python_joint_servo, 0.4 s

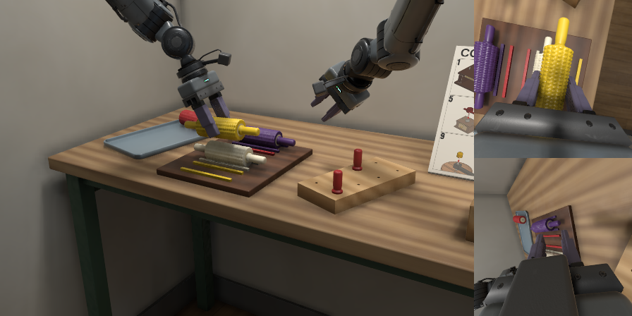R joints -24 10 -27 85 -22 -14 55, 241 19 145, 38 66 -65, -5 -69 -73, 31. L joints -39 29 -12 94 -38 -24 143, 100 209 112, 6 -45 -89, -100 -1 -7, 46. Torso joints 766. Base. Camera -809 -456 459, 77 53 -35, 55 -83 -3
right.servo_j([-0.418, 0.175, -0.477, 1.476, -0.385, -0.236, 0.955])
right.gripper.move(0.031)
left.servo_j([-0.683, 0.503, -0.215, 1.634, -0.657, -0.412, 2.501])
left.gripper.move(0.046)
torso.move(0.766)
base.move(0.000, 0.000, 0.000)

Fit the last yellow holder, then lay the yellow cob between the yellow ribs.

right.servo_j([-0.494, 0.205, -0.561, 1.600, -0.076, -0.464, 0.756])
left.servo_j([-0.717, 0.487, -0.248, 1.599, -0.605, -0.452, 2.456])
left.gripper.move(0.036)
